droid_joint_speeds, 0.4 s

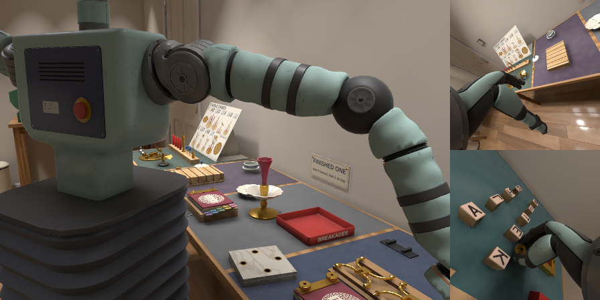R joints 16 85 -119 59 -87 13 -53, -49 -782 816, 0 1 -100, -62 -78 0, 19, tips 13 23 104, 18 55 105, 4 54 105. L joints -67 106 56 121 85 -47 55, 377 413 1105, 0 0 -100, -100 0 0, 81, tips 13 10 103, 18 -89 104, 3 -90 105. Torso joints 357. Base. Camera -559 -637 1289, 85 48 -23, 50 -87 0

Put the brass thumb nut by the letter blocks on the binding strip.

[0.30, 0.52, -0.12, 0.52, -0.44, 0.08, 0.16, 0.95, 0.000, 0.000, 0.000, 0.000, 0.000, 0.000, 0.000, 0.000, 0.000, 0.00, 0.00, 0.00, 0.00, 0.00, 0.00, 0.00, 0.00, 0.000, 0.000, 0.000, 0.000, 0.000, 0.000, 0.000, 0.000, 0.000, 0.000, 0.000, 0.000, 0.000]
